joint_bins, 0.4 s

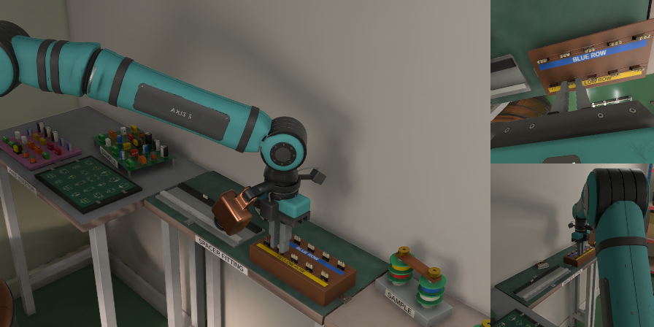R joints 1 32 77 0 70 131, 951 -17 63, 0 0 -100, 75 -67 0, 14. Base. Camera 959 -1019 764, -7 88 -46, 100 8 1

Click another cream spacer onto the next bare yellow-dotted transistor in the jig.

128 129 129 128 126 128 19 128 128 128
